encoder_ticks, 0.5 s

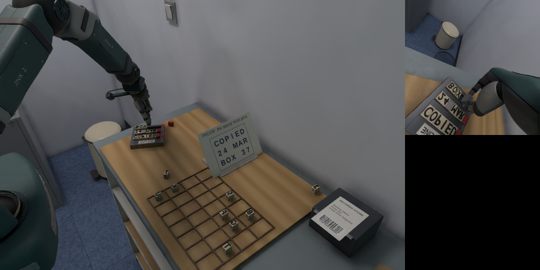R joints -42 55 84 13 -21, 534 425 75, 5 -24 -97, 51 84 -19, 8, tips 15 31 124, 15 63 126, 7 44 72. Torso joints 717. Base. Camera 207 -482 655, 43 69 -58, 82 -57 -6
1574,2676,3001,2200,1809,8,15,31,124,15,63,126,7,44,72,717,0,0,2048

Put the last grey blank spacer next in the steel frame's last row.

1574,2688,2984,2204,1809,5,15,33,123,15,62,124,7,44,72,716,0,0,2048
